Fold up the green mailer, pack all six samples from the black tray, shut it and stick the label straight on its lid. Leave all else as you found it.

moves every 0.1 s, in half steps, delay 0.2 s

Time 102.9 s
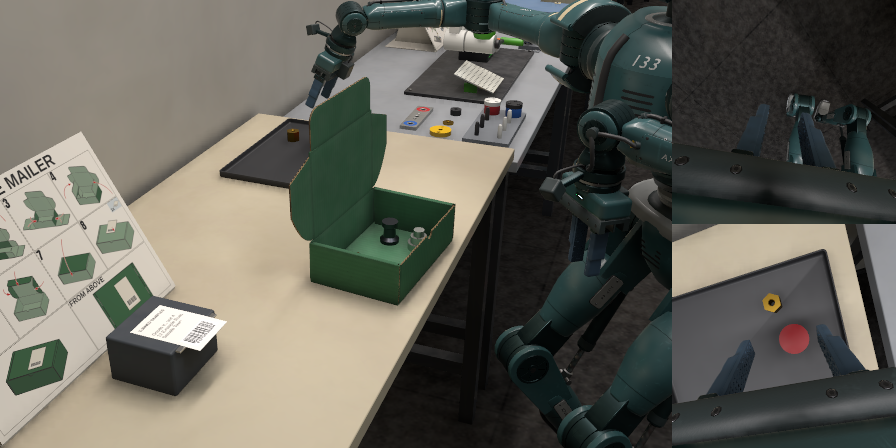C527 R487664716466593516543500590071e580611718 L587655509499600499472501596034e647611464

R504582507500500500495
R503562505
R501540502
R500518500
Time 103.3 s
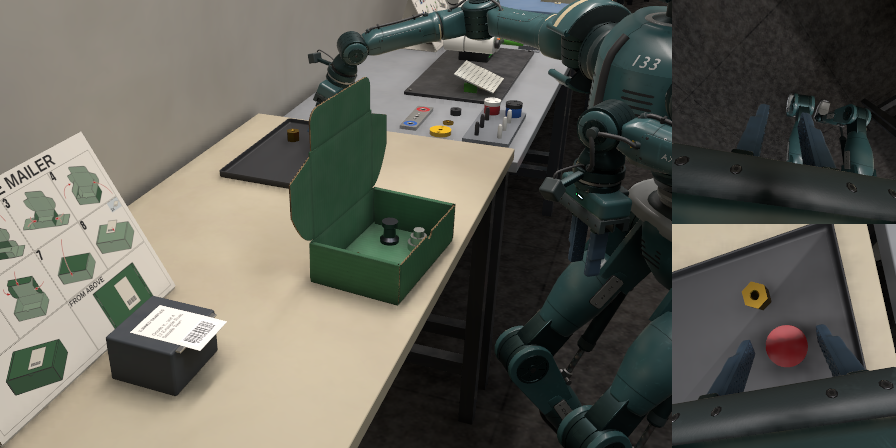C527 R488682718466593516543500590067e579614718 L587655509499600499472501596034e647611464

hold
R500500500
R500500500500500500466
hold
hold
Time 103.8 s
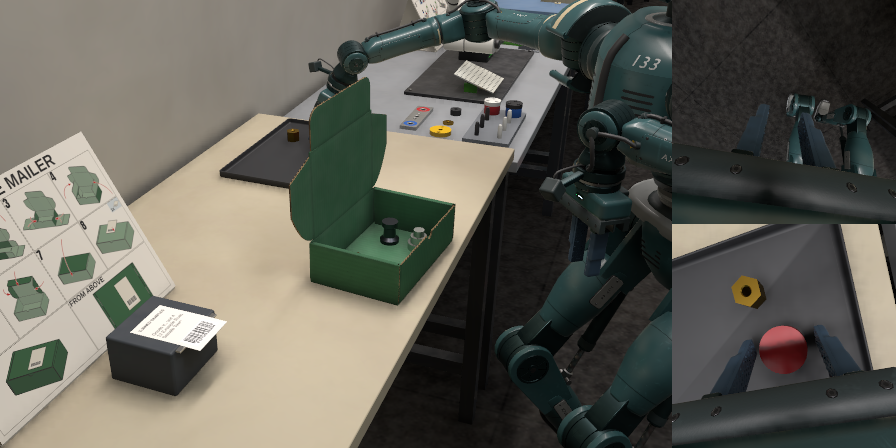C527 R488686718466593516543500590066e579615717 L587655509499600499472501596034e647611464

hold
hold
hold
hold
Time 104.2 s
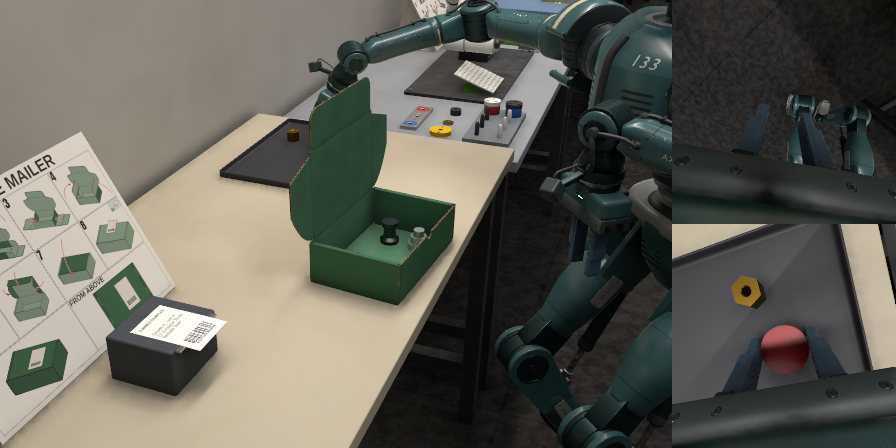C527 R488686718466593516543500590049e579615717 L587655509499600499472501596034e647611464

hold
R504448493
R511400482
R532398451
R554434420
R567464401
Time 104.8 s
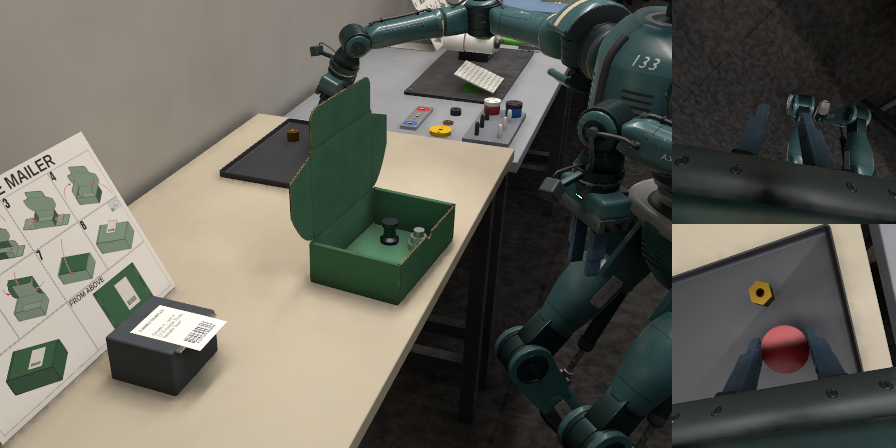C527 R489673715466592516543500590049e581613719 L587655509499600499472501596034e646611464

R572478391499502498500
R575486390
R573488390
R575490388
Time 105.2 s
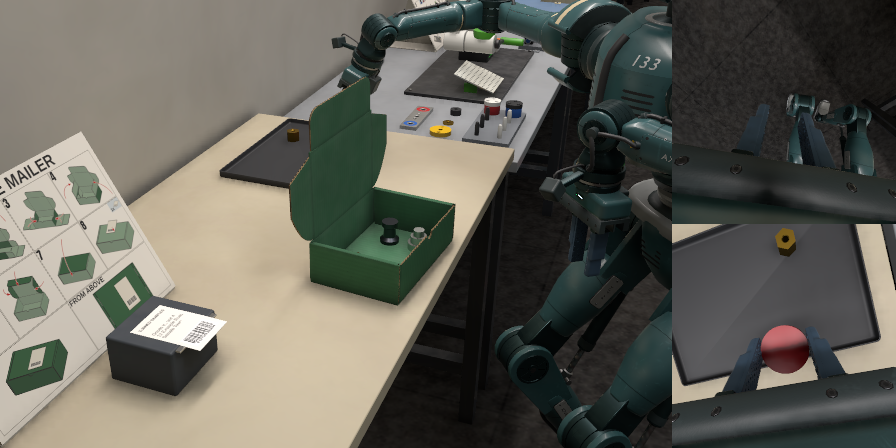C527 R505665692466593517544500590049e588611722 L587655509499600499472501596034e647611464

R576490386
R573490388
R573488388499502498500
R575490388
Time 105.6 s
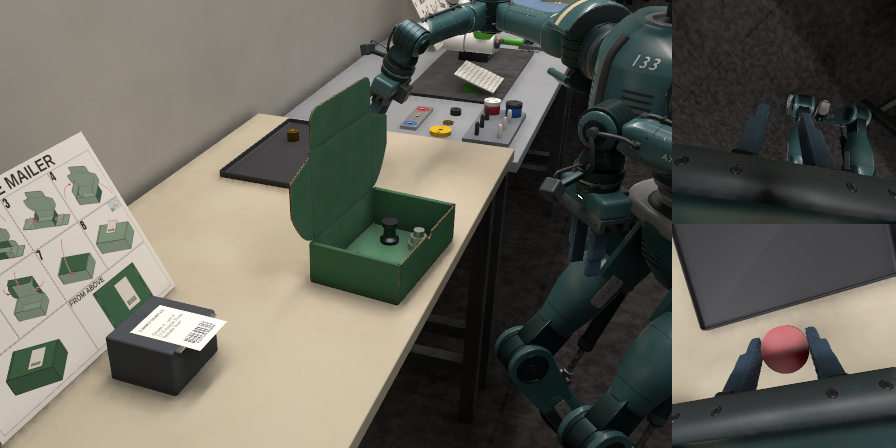C527 R518663672466592517544500590049e586612721 L587655509499600499472501596034e647611464

R572490385
R556490381
R537492377499500498500
R508494374
